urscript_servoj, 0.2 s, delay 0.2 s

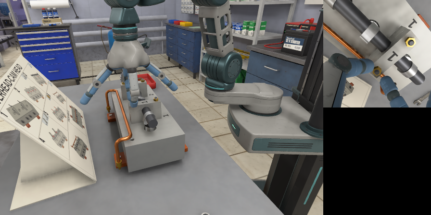R joints 4 -45 13 86 -1 81 -70, 512 239 176, 0 0 -100, -38 93 0, 21, tips 0 -20 158, 124 0 138, 0 20 157, -124 0 138. Torso joints 546. Base. Camera 386 738 413, 8 -88 -47, -100 -8 -3
servoj([0.0689, -0.7807, 0.2183, 1.5063, -0.0218, 1.4157, -1.2231])
rq_move(222)
set_thumb([0.000, -0.020, 0.158])
set_index([0.124, 0.000, 0.138])
set_middle([0.000, 0.020, 0.157])
set_ring([-0.124, 0.000, 0.138])
set_torso([0.546])
set_base([0.000, 0.000, 0.0000])

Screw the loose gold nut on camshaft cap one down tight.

servoj([0.0727, -0.7843, 0.2187, 1.5166, -0.0200, 1.4052, -1.2251])
set_thumb([0.000, -0.021, 0.158])
set_ring([-0.123, 0.000, 0.139])
set_base([0.000, 0.000, 0.0004])
